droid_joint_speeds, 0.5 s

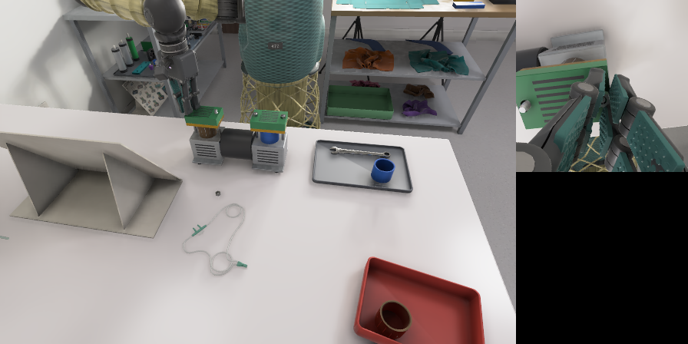R joints 115 44 76 101 108 90 -96, 742 -186 178, 0 0 -100, -49 -87 0, 8. Torso joints 434. Base. Camera 1402 114 603, -69 -13 -71, -13 99 -5

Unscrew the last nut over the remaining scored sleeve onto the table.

[-0.12, 0.01, 0.16, 0.00, -0.07, 0.09, -1.88, 1.00, 0.000, 0.000, 0.000, 0.000]
